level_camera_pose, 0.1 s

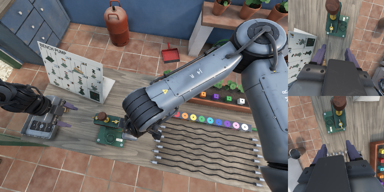R -69 576 81, -27 96 5, 19 0 98, 64. L -315 575 129, 27 96 -5, -19 0 -98, 64. Base. Camera 879, 0 93 36, 100 0 0
R483644270473596505519500598064 L421644282527596495481500402064 B500500500

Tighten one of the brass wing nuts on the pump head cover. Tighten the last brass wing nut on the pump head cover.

done
